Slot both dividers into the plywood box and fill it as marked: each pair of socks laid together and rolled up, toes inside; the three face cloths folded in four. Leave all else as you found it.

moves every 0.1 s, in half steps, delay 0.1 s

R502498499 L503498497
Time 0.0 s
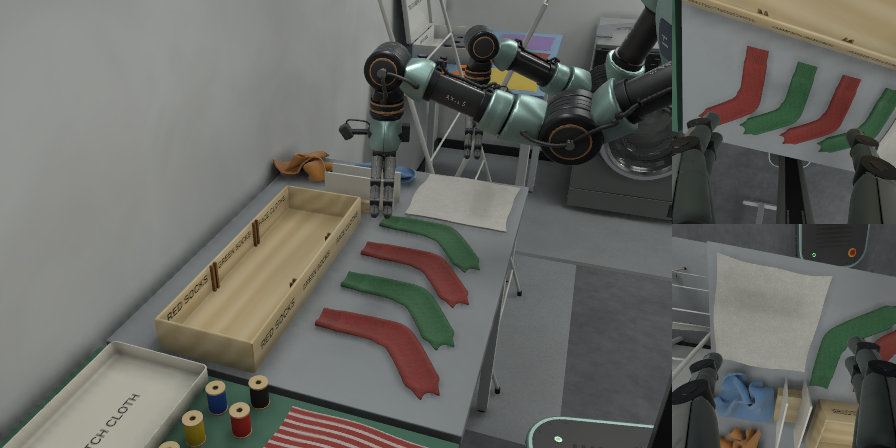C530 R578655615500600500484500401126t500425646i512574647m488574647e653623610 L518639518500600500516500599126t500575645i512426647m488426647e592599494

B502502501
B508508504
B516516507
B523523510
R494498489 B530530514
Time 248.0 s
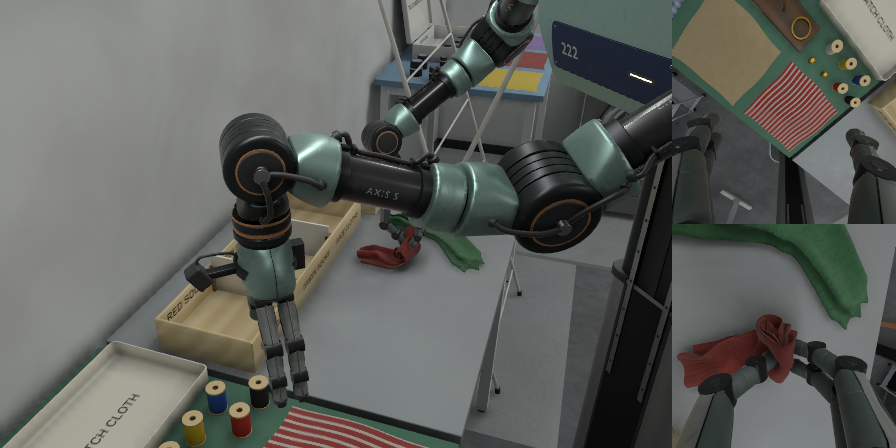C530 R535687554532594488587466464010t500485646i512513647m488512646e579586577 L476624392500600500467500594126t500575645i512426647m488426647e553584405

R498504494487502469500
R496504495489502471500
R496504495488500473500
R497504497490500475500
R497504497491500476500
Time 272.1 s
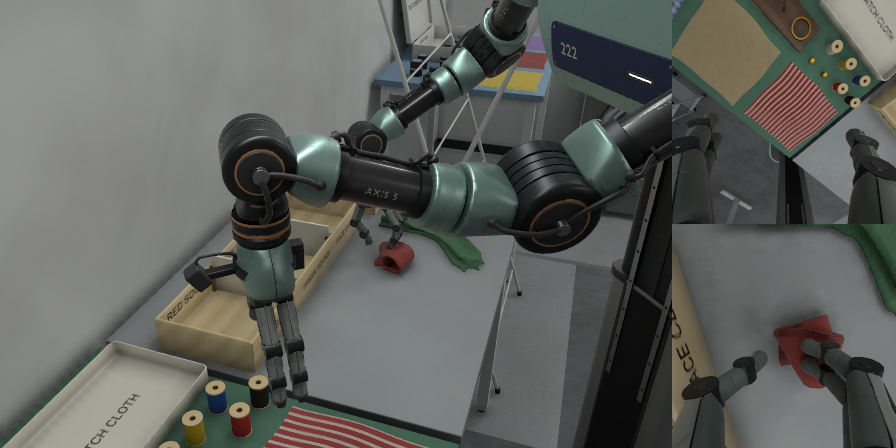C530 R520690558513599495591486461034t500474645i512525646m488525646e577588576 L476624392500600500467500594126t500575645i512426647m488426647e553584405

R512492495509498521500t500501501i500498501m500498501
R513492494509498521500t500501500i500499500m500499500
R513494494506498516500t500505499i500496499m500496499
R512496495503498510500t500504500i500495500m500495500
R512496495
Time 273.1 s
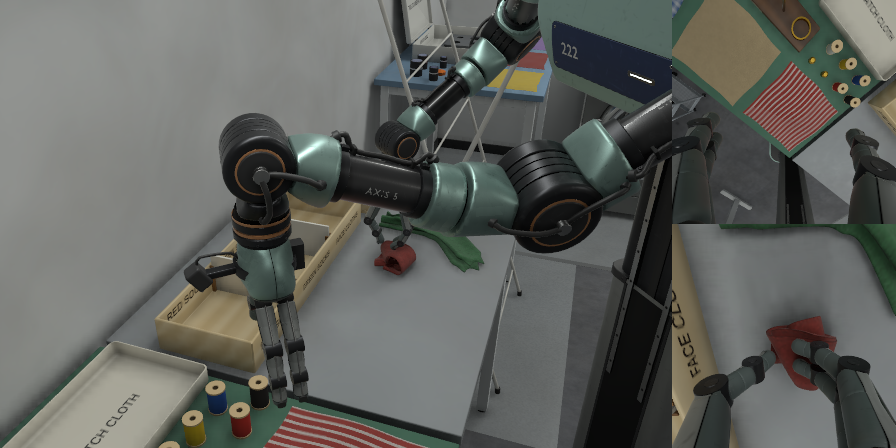C530 R525688556497600502593504464014t500484645i512515647m488515647e586582580 L476624392500600500467500594126t500575645i512426647m488426647e553584405

R504500499494500487500t500501500i500498500m500499500
R500500500494500484500t500504498i500496498m500496498
R500500500492500478500t500501499i500498499m500499499
R500500500490500472500t500504499i500496499m500497499
R498502501487500469500t500506498i500495498m500496499
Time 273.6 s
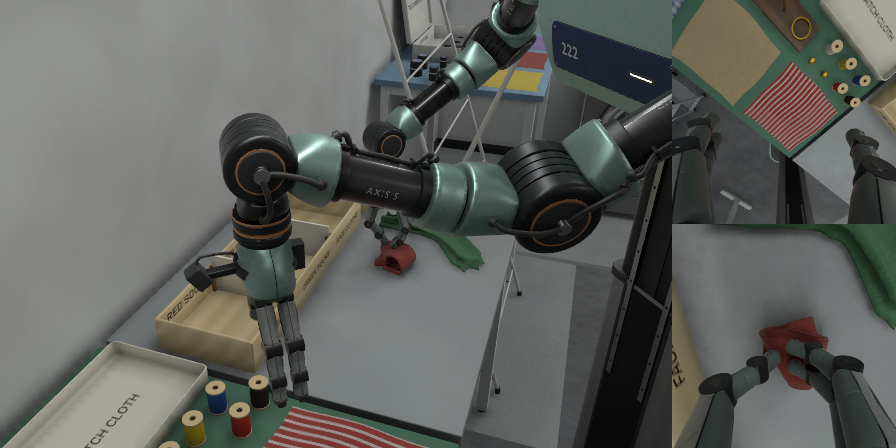C530 R525689556513599496592486464005t500488644i512510646m488510645e579587577 L476624392500600500467500594126t500575645i512426647m488426647e553584405

R496502501489502468500t500506498i500495498m500495499
R497502500488502466500
R498500501488500466500t500501500i500499500m500499500
R498500501487500469500t500498501i500501501m500501501
R499502498490500472500
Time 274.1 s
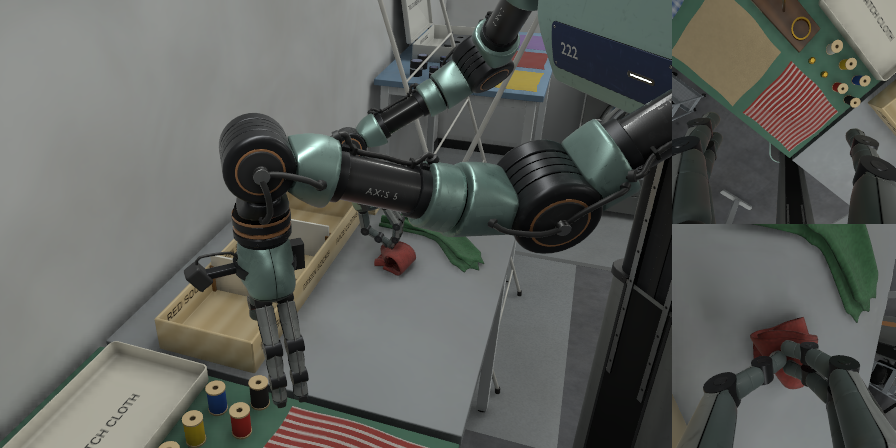C530 R524689556543589484583454467000t500494643i512505644m488506645e566596566 L476624392500600500467500594126t500575645i512426647m488426647e553584405

R500502500492500478500t500497502i500502501m500502501
R502500499495500481500t500495502i500505501m500505501
R503496497497498487500t500494502i500507501m500506501
R503494497498498491500t500494501i500507501m500506501
R506494501496500493500t500494501i500507501m500506501
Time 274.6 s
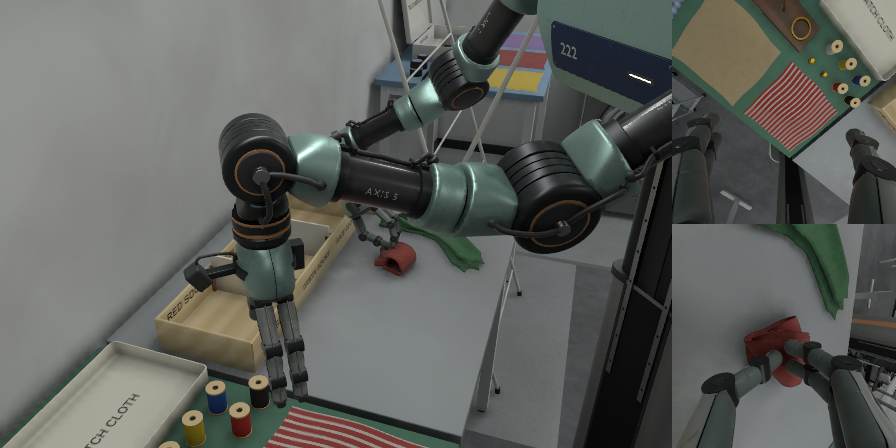C530 R524690556558578478573438471007t500488645i512511646m488511646e556599558 L476624392500600500467500594126t500575645i512426647m488426647e553584405

R506494498498500494500
R507494496499500496500t500494500i500506500m500506500
R507494496t500496500i500503500m500504500
R509496498501500502500t500494500i500506500m500506500
R509498498502500506500t500497500i500503500m500503500
